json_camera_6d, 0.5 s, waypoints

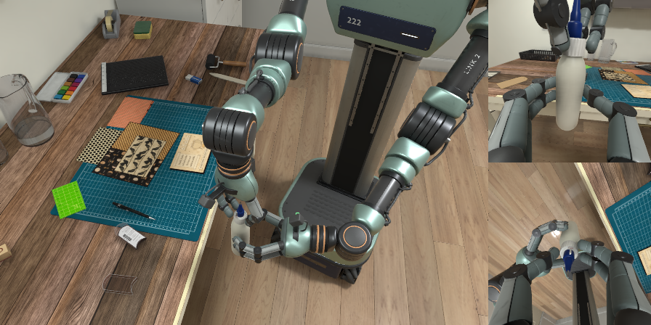R -8 105 768, 6 66 75, -74 -48 48, 28, tips 0 -24 145, 12 20 145, -12 23 147. L -5 153 819, -99 -5 14, 13 -74 66, 32, tips 0 25 145, 12 -24 146, -12 -25 146. Camera 833, 0 -66 -75
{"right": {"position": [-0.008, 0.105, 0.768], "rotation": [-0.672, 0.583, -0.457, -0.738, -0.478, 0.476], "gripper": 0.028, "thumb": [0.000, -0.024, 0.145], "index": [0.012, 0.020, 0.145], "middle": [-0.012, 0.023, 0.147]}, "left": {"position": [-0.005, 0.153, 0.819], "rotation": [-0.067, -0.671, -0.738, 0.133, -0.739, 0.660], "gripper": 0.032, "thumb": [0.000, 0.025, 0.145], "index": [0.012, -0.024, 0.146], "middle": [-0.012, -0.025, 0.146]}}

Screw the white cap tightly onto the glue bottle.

{"right": {"position": [-0.005, 0.103, 0.770], "rotation": [-0.439, 0.695, -0.570, -0.898, -0.309, 0.315], "gripper": 0.028, "thumb": [0.000, -0.023, 0.145], "index": [0.012, 0.021, 0.145], "middle": [-0.012, 0.022, 0.147]}, "left": {"position": [-0.005, 0.153, 0.819], "rotation": [-0.068, -0.672, -0.738, 0.124, -0.740, 0.662], "gripper": 0.018, "thumb": [0.000, -0.008, 0.130], "index": [0.012, 0.004, 0.134], "middle": [-0.012, 0.003, 0.135]}}
